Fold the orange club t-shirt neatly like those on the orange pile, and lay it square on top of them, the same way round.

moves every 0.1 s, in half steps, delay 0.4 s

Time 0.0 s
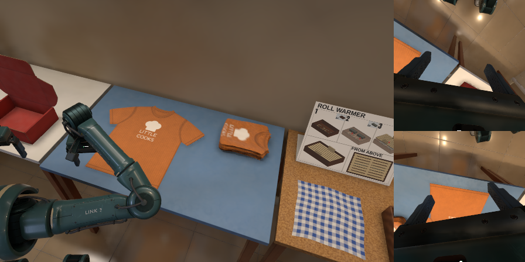C547 R424682380499600500400499492110e472661333 L340691390500600499400500491110e266644384

hold
B501499497
B504498491
B508495481
B512492471
B516489462
B519487453
B522485445
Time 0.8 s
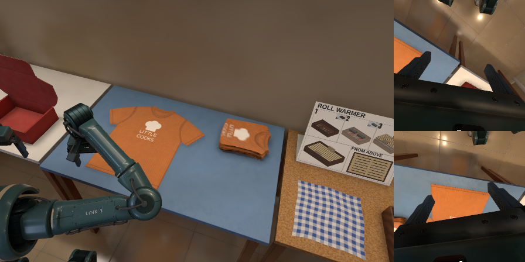C547 R425682380499600500400499494110e473661333 L342691391500600499400500493110e267644385

B525483438
B528481432
B530480427
B531478422
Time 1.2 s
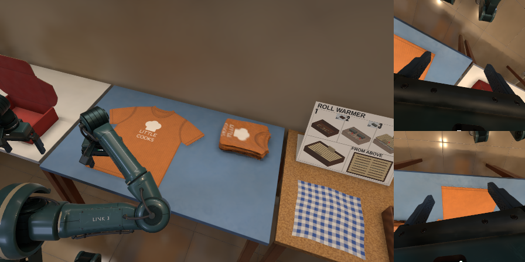C547 R438682376499600500400499506110e479661325 L357691398500600499400500505110e280644399

B532477419
B533476417
B533477417
B533477417
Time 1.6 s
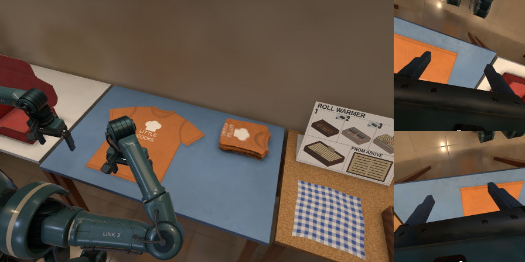C547 R459682367499600501403499526110e488661309 L384691405499600499403499525110e307644421

B532477419
B531477421
B530479425
B528481430
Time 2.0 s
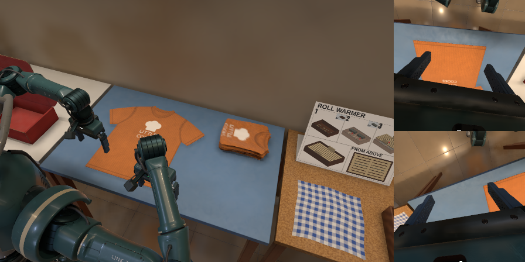C547 R481682351499600501413499549110e495661287 L417691405499600499412499548110e346644439

B526483437
B523484444
B520486451
B516489459
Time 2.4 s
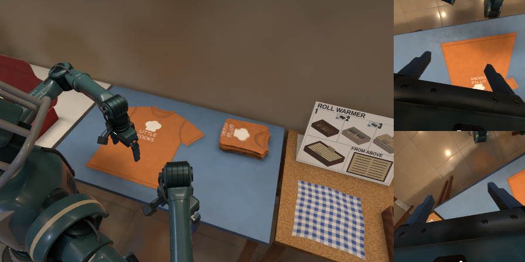C547 R497682331500600501426499567110e496661265 L447691398499600500426499567110e387644448

B513492468
B509495478
B505497488
hold
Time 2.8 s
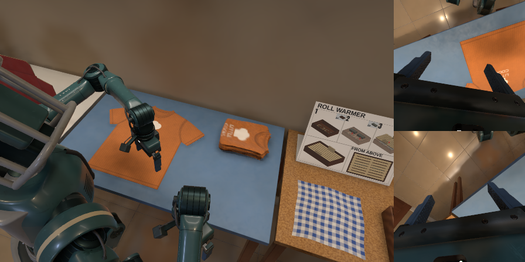C547 R505682315500600501438499578110e494661250 L467691390499600500437499578110e417644448

hold
hold
hold
hold
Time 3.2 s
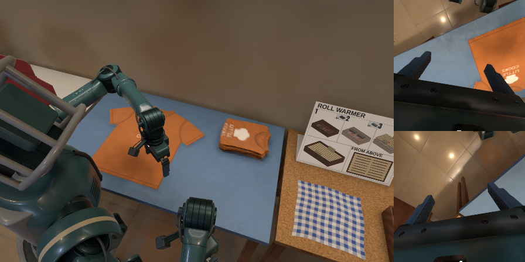C547 R507682309500600501442499582110e492661243 L473691386499600500442499581110e429644446

R490506515500496500500e513508509 L511502517501502498500
R478514533500494500495e525514525 L524502536503504495500e494502506
R470520548500492500500e538518539 L534504552504504493500
R467522553500490500497e544524546 L537506558504504493500
R462524559500490500500e549526558 L541506563505506491500
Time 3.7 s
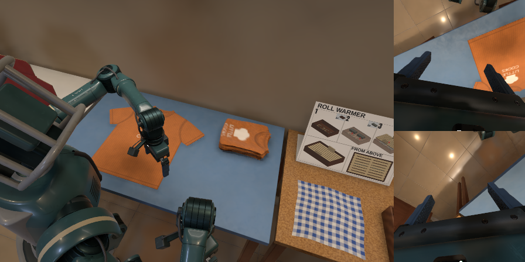C547 R507682309500600501442499582110e492661243 L473691386499600500442499581110e429644446

R459526564500490500496e549518562 L545504569505506491500
R456528570502488501500e545504569 L549504574505506491500
R455530571502486501497e541492572 L552506577506506489500
R453532575502486501500e540486578 L553508580507506488500
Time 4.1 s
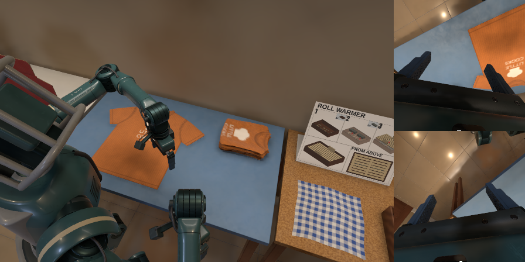C547 R502686318500600500438500578102e499665251 L479692396503600502444500583110e427645449

R452532577502486501496e537478579 L553506583507508488500
R451532576500486500500e534474589 L556506582506508489500
R451530576500486500496e531486596 L554506581506508489500
R453530575502486501500e522504604 L553506580507506490500
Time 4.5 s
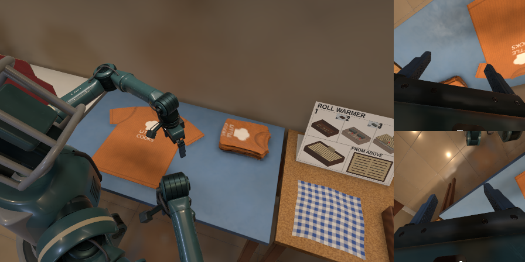C547 R493692332500600500431500572095e509667265 L489693411510599505448501585110e424647453

R453530575502486501497e514512602 L554504578508506489500
R455528571502486501500 L550506572506506489500
R457526568502488501500 L547504570506506489500
R461528561502490501500 L543508564505506491500
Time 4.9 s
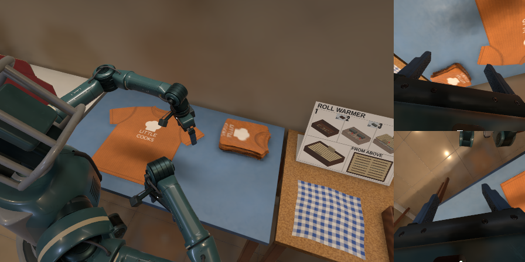C547 R482699349500600500424501565087e517663285 L501695428518598508453501588110e423649454

R464524555502490501496 L541504558505506491500
R468520547500490500500 L535504550505504491500
R474516541500492500500 L529502540504504493500
R485510524 L516500525
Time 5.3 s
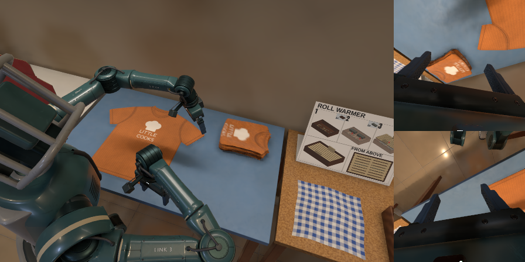C547 R473705364500600500418500558084e518665306 L511696444525596512457500590110e424650453

L507500508
R500500500
hold
R500500500499500502497 L498500504500498500495
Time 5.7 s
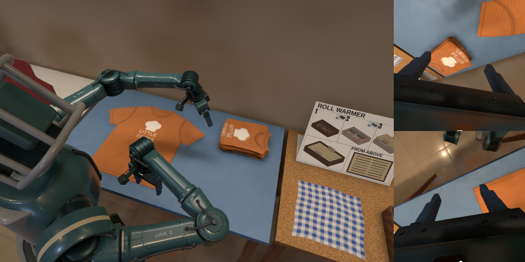C547 R466709374500600499415501552080e516668320 L518697455531594513461500592110e427652451

R496500503496500503500 L484506517499492502500
R491502504494502503494 L468512531498486504490
R486504504491502504500e499494515 L453518545496480503500
R484504505490502506496e497486519 L445520552495474504492
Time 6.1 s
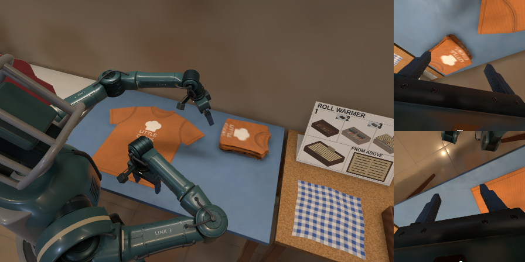C547 R466710375500600500414500552080e516668321 L519697456531594513461500592110e427652451

R483502507489502508500 L438522557494472506500
R482502508488504510496 L436522561494470506492
R480504508486504509500e490496527 L431526565494468506500
R483504507486502509497e492494523 L432526564494470506493
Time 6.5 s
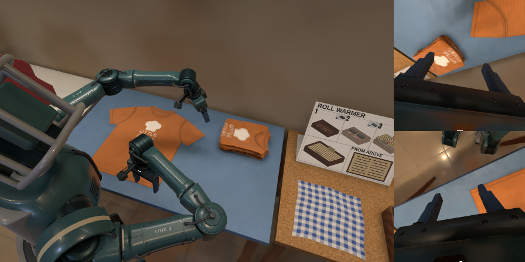C547 R464710376498600496415500552074e515668323 L513699462529595515453500588098e423653455

R483504507487502507500e493496521 L436524561494472506500
R484504505489502508497 L441522555496474507495
R486502506490502506500 L450518548497476505500
R488502505493502505500 L460514537498480504500
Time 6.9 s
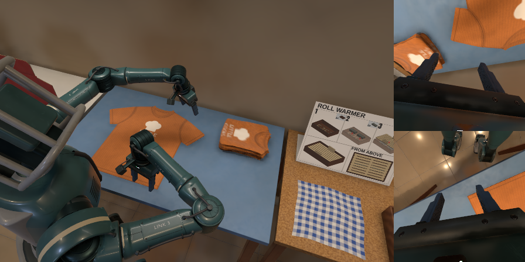C547 R460711377491599487416500554066e514667328 L500704475521596517434501575082e413655462

L477508522
R499502502499500502500 L492504507499496502500
R500500500
hold
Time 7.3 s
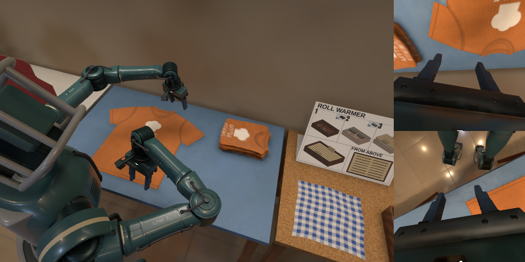C547 R457712379486597479417500556060e512667333 L487708487514598517421500561070e406657466

hold
hold
hold
B500501502
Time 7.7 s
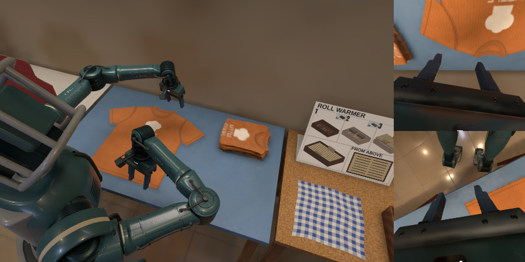C547 R456712379484596477417500556060e511667334 L484710489512598517418500557070e404658466

B500502503
B500503504
B500505506
B500506508
B501506509
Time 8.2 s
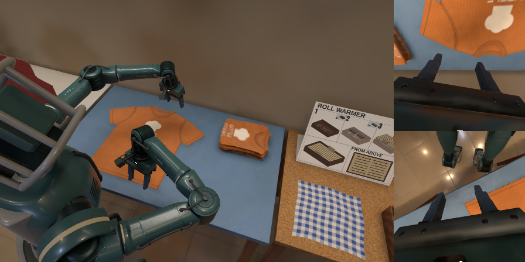C547 R456712380484596477417500555060e511667334 L484710490512598517418500557070e404658467

B501507509
B501508510
R500500500 B500509512
B500509513
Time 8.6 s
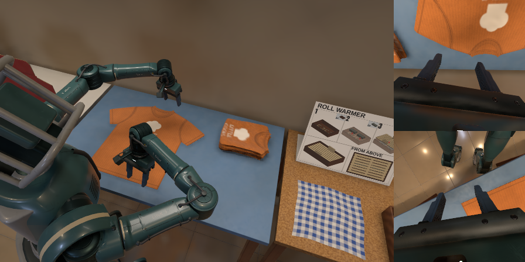C547 R454712382485596477416500554060e510667337 L480710493511598517417500555070e400658468

B501510514
B501510514
B501511515
B501511515
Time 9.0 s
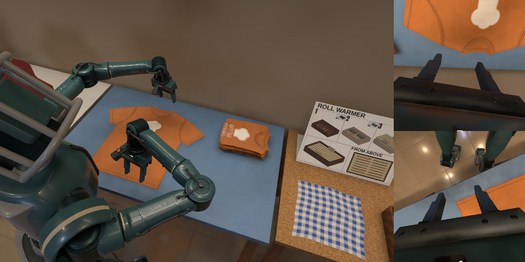C547 R450712387486596477414500551060e509667344 L473710499511598518415500553070e395658471

B501511515
B501511515
B501511515
B500510514
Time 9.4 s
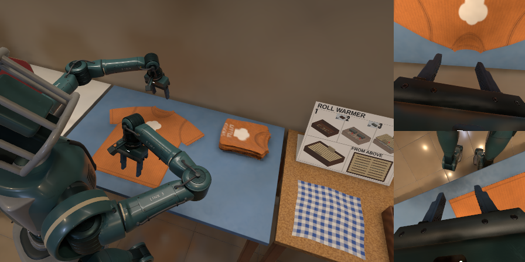C547 R446712393487596476412500547060e506667352 L464710506510598518413500549070e387658474

B500510513
B501510513
B501509513
B501508512
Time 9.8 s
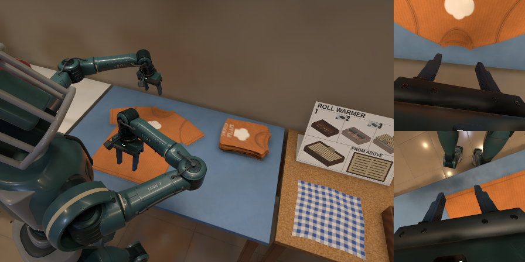C547 R441712399488596475410500544060e503667361 L454710512509598519411500545070e379658478

B500507510
B500507509
B500506508
B501505507
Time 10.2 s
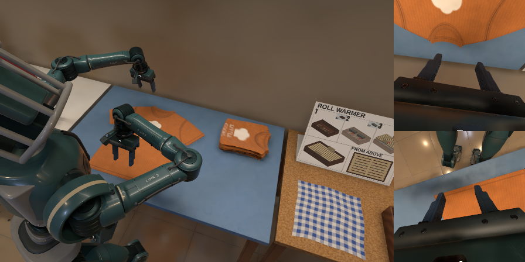C547 R437712404489596475408500540060e500667368 L445710518509598519409500542070e371658481

B501504505
B500503504
hold
hold
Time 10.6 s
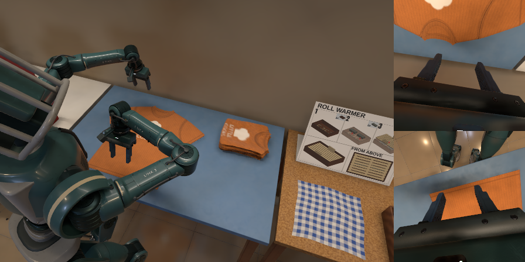C547 R434712407489596475407500538060e498667374 L439710521508598519408500539070e366658482

hold
hold
hold
hold
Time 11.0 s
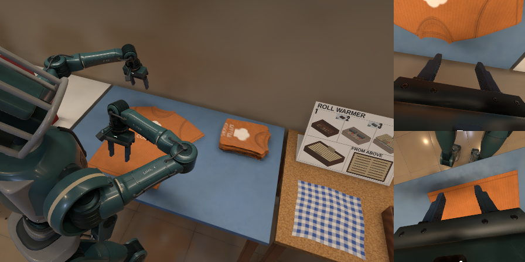C547 R433712409490596474407500537060e497667376 L437710522508598519408500538070e363658483

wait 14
R480506512503500499500 L500514500500500500497
R460514524505498498496 L501528503497498501495
R445522532509498496500 L500542504
R440528536511498497494 L501548503496498503495
R438536535511498497500 L502554501495498502500
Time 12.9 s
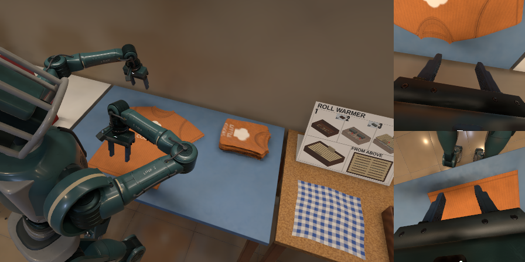C547 R433712409489596475407500537060e497667376 L437710522508598519408500538070e364658483

R439542533514498496500 L503556504496498500496
R443550531514496496500 L500560504495496502500
R447554526514496496495 L500560504496496503496
R456556522514498496500 L501558503496498503500
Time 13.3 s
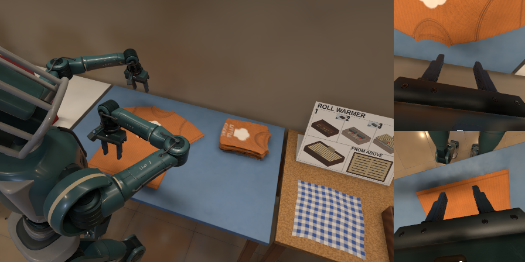C547 R422716415492598480407500536052e489669385 L437717523507598517407500537060e365661483

R464558517514498496500 L501558503497498501497
R474560511513498498500 L501554503496496500500
R478560507510500498500 L503550504496498500497
R485556503508500498500 L501542503497498501500
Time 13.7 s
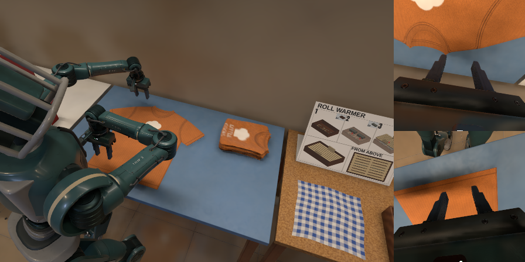C547 R410726421496599488406500533047e479672393 L437730524505599514406500535052e368667482

R488548501507500499500 L501534503497498501500
R494528499504500500500 L499520502
R498510499
hold
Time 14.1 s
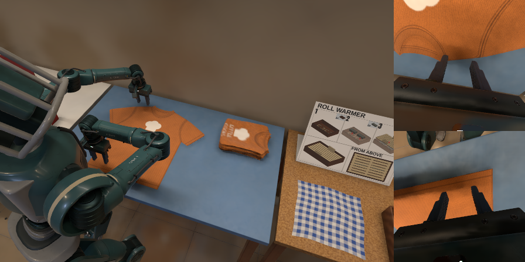C547 R404739424499600497405500533047e473678395 L437741524504599511406500533046e372673480

hold
R500506500 L500506500
R500512500 L500512500
R500518500 L500516500
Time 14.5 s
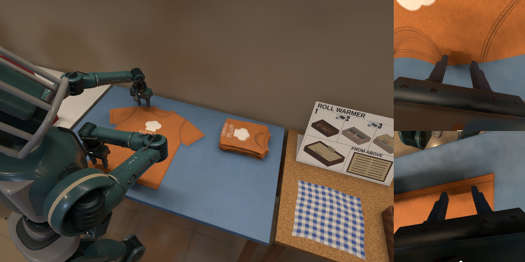C547 R403746424500600500405500532047e472681396 L438746524504599510405500533046e374675479

R500518500 L500516500
R500518500 L500516500
R500514500 L500514500
R500508500 L500508500
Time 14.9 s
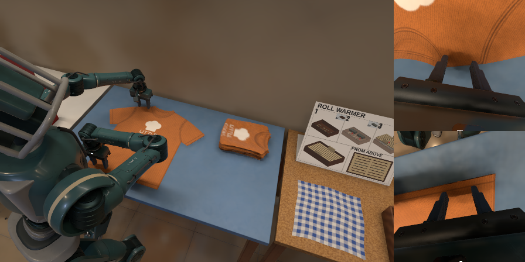C547 R403748424500600500405500532047e471681395 L437748524504599510405500533046e374676479

L500504500
R500500500500500500497
hold
hold
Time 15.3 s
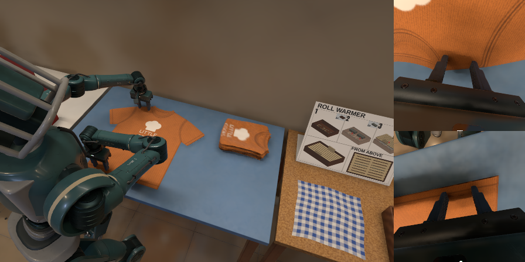C547 R403751424500600500405500532047e471683395 L437751524504599510405500532046e375677478

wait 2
R500502500 L500502500
R500504500
L500502500
R500502500
hold
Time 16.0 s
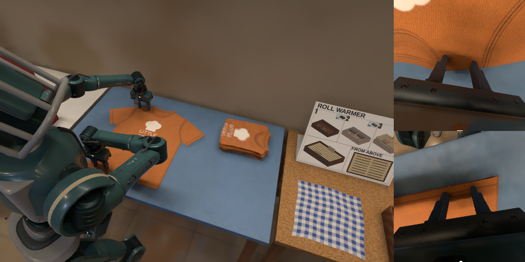C547 R403751424500600500405500532044e471683395 L437751524504599510405500533046e375678478

hold
R500502500 L500502500
R500504500 L500504500
hold
L502502501
hold
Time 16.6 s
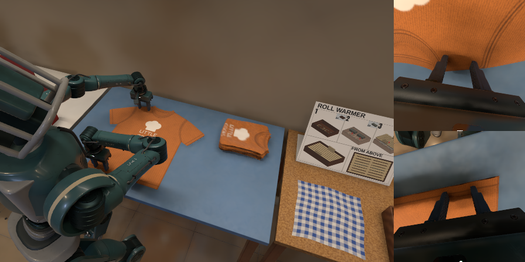C547 R403752424500600500405500532045e471683395 L437751524504599510405500532046e375678478

hold
L500502500
R500504500 L500504500
hold
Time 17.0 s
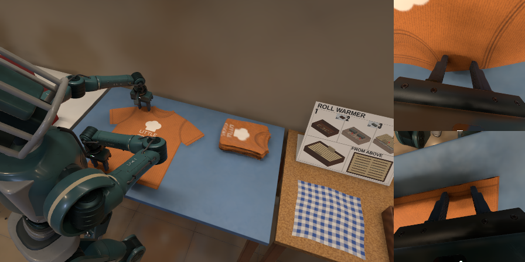C547 R403752424500600500405500532045e471683395 L438752524504599510405500532046e376678478

hold
L500504500
L500506500
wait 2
R503504499500500500495 L503506499500500500494
R505504498500500500490 L503506499500500500490
R505504498 L505506498
R505504498500500500496 L504506500500500500495
R507504499 L505506498
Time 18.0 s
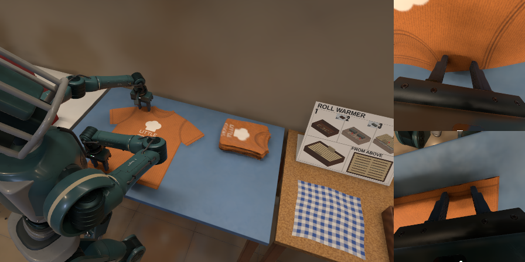C547 R403752424500600500405500532044e471683395 L438752524504599510405500533046e376678478

R508504498500500500495 L505506498500500500495
R508504498 L505506498
R507504499500502500496 L505506498500500500496
R507504499 L505506498
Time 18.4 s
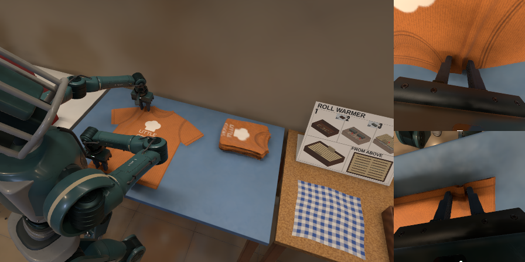C547 R404752424500600500405500532031e472683395 L439752524503599510405500533031e377679477

R507504499500500500495 L505506498500500500495
R507504499 L505506498
R505504498500500500496 L505506498500500500495
R506504497 L505506498
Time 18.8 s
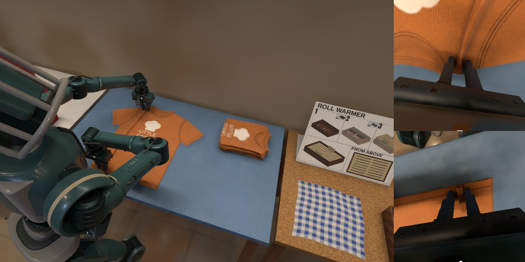C547 R405752423500600500406500533022e473683394 L440752524503599510405500533022e378679477

R508504498498500499495 L505506498500500500497
R508504498 L505506498
R507504499500500500497 L505506498500500500497
R507504499 L505506498
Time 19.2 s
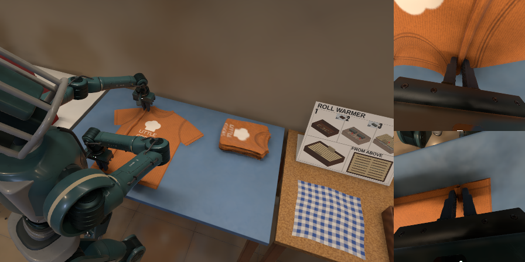C547 R406752423500600501405500533014e474683394 L441752523503599510406500533013e379679476

R505504498 L505506498
R504504497498500499503
R503504499
hold
